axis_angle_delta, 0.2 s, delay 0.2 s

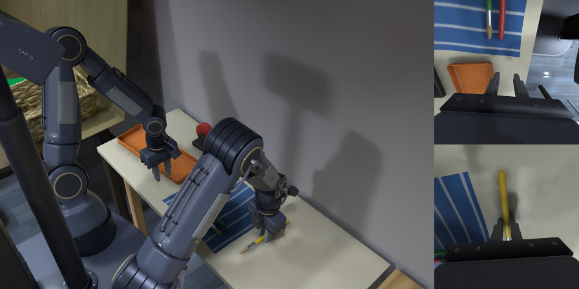R 467 -156 12, 0 0 -100, -6 -100 0, 15. L 352 199 72, 0 0 -100, -100 0 0, 30. Base. Camera -105 -652 1011, 48 59 -65, 77 -64 -2

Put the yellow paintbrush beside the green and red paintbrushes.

right position: 0.1 0.0 -0.1; rotation: -0.29 0.96 -0.01 0.1; gripper: 1.2
left position: 0.0 0.0 0.0
base: 0.0 0.0 0.0
